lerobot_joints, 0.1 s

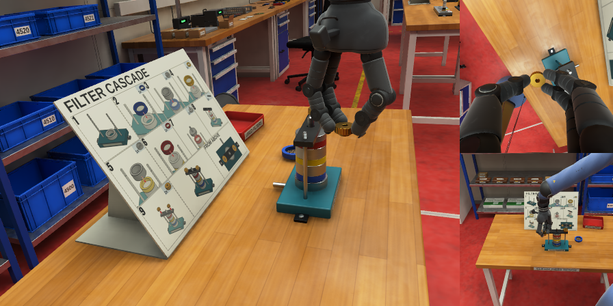R joints 132 5 -139 98 -40 35 -119, 782 23 1030, 0 0 -100, 50 -86 0, 22, tips 0 -23 176, 15 22 178, -15 21 177. Torso joints 656. Base. Camera 1040 574 1254, -11 -90 -41, -98 16 -9
{"j1.pos": 131.8, "j2.pos": 4.7, "j3.pos": -139.2, "j4.pos": 98.3, "j5.pos": -40.4, "j6.pos": 35.4, "j7.pos": -119.3, "grip.pos": 14, "thumb_x.pos": 0.0, "thumb_y.pos": -22.7, "thumb_z.pos": 175.9, "index_x.pos": 15.2, "index_y.pos": 22.0, "index_z.pos": 177.9, "middle_x.pos": -15.2, "middle_y.pos": 20.7, "middle_z.pos": 177.4, "t1.pos": 656.2, "forward.pos": 0.0, "left.pos": 0.0, "turn_left.pos": 0.0}

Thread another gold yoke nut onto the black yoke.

{"j1.pos": 133.4, "j2.pos": 3.5, "j3.pos": -145.2, "j4.pos": 96.9, "j5.pos": -34.5, "j6.pos": 37.6, "j7.pos": -140.7, "grip.pos": 4, "thumb_x.pos": 0.0, "thumb_y.pos": -14.9, "thumb_z.pos": 173.5, "index_x.pos": 15.2, "index_y.pos": 15.4, "index_z.pos": 175.6, "middle_x.pos": -15.2, "middle_y.pos": 15.0, "middle_z.pos": 175.5, "t1.pos": 657.3, "forward.pos": 0.1, "left.pos": 0.0, "turn_left.pos": 0.0}
